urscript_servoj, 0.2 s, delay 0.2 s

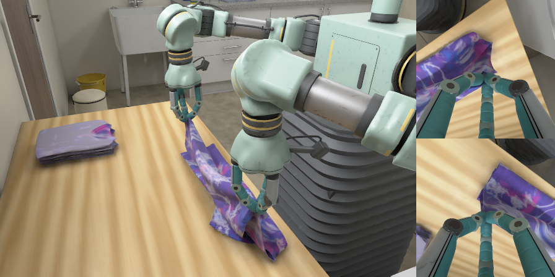R joints 98 32 -87 97 -121 121 115, 494 -145 131, -6 0 -100, 0 100 0, 0, tips 0 -6 148, 6 3 146, -8 6 148. L joints 94 45 -81 100 -129 129 99, 489 250 132, -5 0 -100, 1 100 0, 0, tips 0 6 148, 8 -7 147, -7 -1 146. Torso joints 263. Base. Camera 731 632 509, -31 -82 -49, -93 36 0
servoj([1.7079, 0.5586, -1.5142, 1.6967, -2.1140, 2.1116, 2.0016]) # right
rq_move(255) # right
set_thumb([0.000, -0.006, 0.148]) # right
set_index([0.006, 0.003, 0.146]) # right
set_middle([-0.008, 0.006, 0.148]) # right
servoj([1.6466, 0.7921, -1.4161, 1.7472, -2.2531, 2.2528, 1.7314]) # left
rq_move(255) # left
set_thumb([0.000, 0.006, 0.148]) # left
set_index([0.008, -0.007, 0.147]) # left
set_middle([-0.007, -0.001, 0.146]) # left
set_torso([0.263])
set_base([0.000, 0.000, 0.0000])

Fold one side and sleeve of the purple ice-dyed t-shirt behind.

servoj([1.7695, 0.6059, -1.4555, 1.8631, -2.0729, 2.1774, 2.0999]) # right
rq_move(203) # right
set_thumb([0.000, 0.019, 0.132]) # right
set_index([-0.021, -0.012, 0.125]) # right
set_middle([0.022, -0.013, 0.124]) # right
servoj([1.7151, 0.8517, -1.3723, 1.9007, -2.2071, 2.3330, 1.7941]) # left
rq_move(211) # left
set_thumb([0.000, -0.017, 0.132]) # left
set_index([-0.019, 0.011, 0.125]) # left
set_middle([0.019, 0.011, 0.126]) # left
